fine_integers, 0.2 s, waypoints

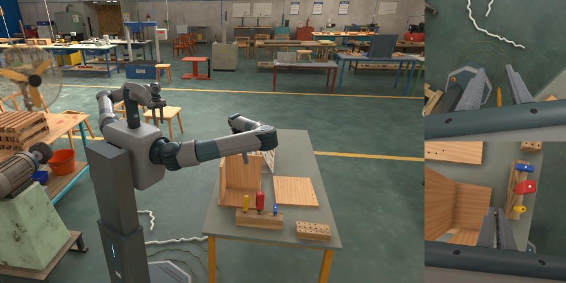R 546 -345 367, 13 -23 -96, -87 -49 0, 6. L 557 418 417, 0 0 -100, 96 -26 0, 42. Base. Camera -733 -1131 1220, 70 57 -44, 63 -78 -1
54606,-34510,36695,25794,-15066,3463,588,55702,41838,41661,-24958,-19042,66,4170,0,0,0

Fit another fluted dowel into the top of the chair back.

53338,-27733,36210,25855,-15083,3357,0,55681,41860,41649,-24963,-19046,69,4170,-12,4,2
